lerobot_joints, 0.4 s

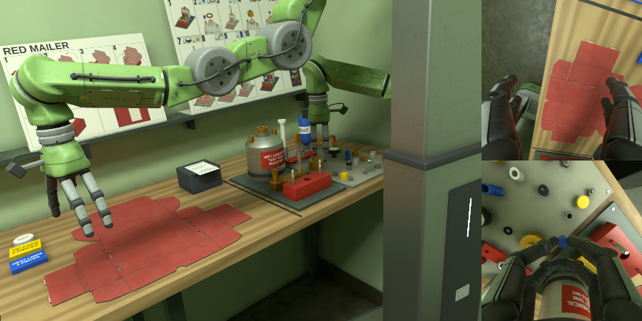R joints -43 -27 51 83 130 135 28, 318 31 95, 1 1 -100, -82 57 0, 10, tips 18 -11 146, 18 14 146, -18 6 143, -18 -6 143. L joints 91 32 37 33 136 126 -112, 72 763 180, 0 0 -100, 92 40 0, 126, tips 18 74 147, 18 -74 147, -18 -74 147, -18 74 147. Torso joints 804. Base. Camera -633 701 458, 88 -35 -31, -41 -91 -12
{"right_j1.pos": -43.5, "right_j2.pos": -27.1, "right_j3.pos": 51.0, "right_j4.pos": 82.8, "right_j5.pos": 129.9, "right_j6.pos": 134.9, "right_j7.pos": 28.3, "right_grip.pos": 8, "right_thumb_x.pos": 18.4, "right_thumb_y.pos": -11.4, "right_thumb_z.pos": 146.4, "right_index_x.pos": 18.4, "right_index_y.pos": 14.4, "right_index_z.pos": 146.2, "right_middle_x.pos": -18.4, "right_middle_y.pos": 5.6, "right_middle_z.pos": 143.4, "right_ring_x.pos": -18.4, "right_ring_y.pos": -5.6, "right_ring_z.pos": 143.4, "left_j1.pos": 90.8, "left_j2.pos": 31.7, "left_j3.pos": 36.6, "left_j4.pos": 32.6, "left_j5.pos": 135.6, "left_j6.pos": 125.9, "left_j7.pos": -111.8, "left_grip.pos": 100, "left_thumb_x.pos": 18.4, "left_thumb_y.pos": 74.0, "left_thumb_z.pos": 146.6, "left_index_x.pos": 18.4, "left_index_y.pos": -74.1, "left_index_z.pos": 146.5, "left_middle_x.pos": -18.4, "left_middle_y.pos": -74.1, "left_middle_z.pos": 146.5, "left_ring_x.pos": -18.4, "left_ring_y.pos": 74.1, "left_ring_z.pos": 146.5, "t1.pos": 803.6, "forward.pos": 0.0, "left.pos": 0.0, "turn_left.pos": 0.0}

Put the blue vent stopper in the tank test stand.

{"right_j1.pos": -45.4, "right_j2.pos": -12.2, "right_j3.pos": 62.1, "right_j4.pos": 63.2, "right_j5.pos": 119.2, "right_j6.pos": 148.6, "right_j7.pos": 12.6, "right_grip.pos": 0, "right_thumb_x.pos": 18.4, "right_thumb_y.pos": 3.2, "right_thumb_z.pos": 139.7, "right_index_x.pos": 18.4, "right_index_y.pos": -6.6, "right_index_z.pos": 137.2, "right_middle_x.pos": -18.4, "right_middle_y.pos": -6.2, "right_middle_z.pos": 137.5, "right_ring_x.pos": -18.4, "right_ring_y.pos": 5.9, "right_ring_z.pos": 137.9, "left_j1.pos": 90.8, "left_j2.pos": 31.6, "left_j3.pos": 36.7, "left_j4.pos": 32.7, "left_j5.pos": 135.6, "left_j6.pos": 125.9, "left_j7.pos": -111.9, "left_grip.pos": 100, "left_thumb_x.pos": 18.4, "left_thumb_y.pos": 74.0, "left_thumb_z.pos": 146.6, "left_index_x.pos": 18.4, "left_index_y.pos": -74.1, "left_index_z.pos": 146.5, "left_middle_x.pos": -18.4, "left_middle_y.pos": -74.1, "left_middle_z.pos": 146.5, "left_ring_x.pos": -18.4, "left_ring_y.pos": 74.1, "left_ring_z.pos": 146.5, "t1.pos": 803.6, "forward.pos": 0.0, "left.pos": 0.0, "turn_left.pos": 0.0}
